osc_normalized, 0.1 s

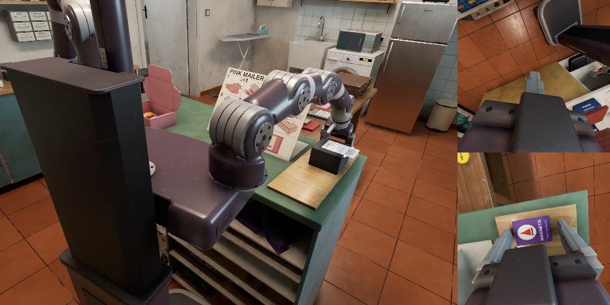R 694 -329 30, 36 -5 -93, -15 -99 -1, 94. L 143 472 131, -15 -18 -97, -63 -74 23, 0. Base. Camera -394 -395 551, 77 40 -50, 48 -88 4

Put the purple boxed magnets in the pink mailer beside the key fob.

[-0.003, 0.004, -0.001, 0.000, 0.000, 0.000, -0.38, 0.000, 0.000, 0.000, 0.000, 0.000, 0.000, 1.00, 0.000, 0.000, 0.000]
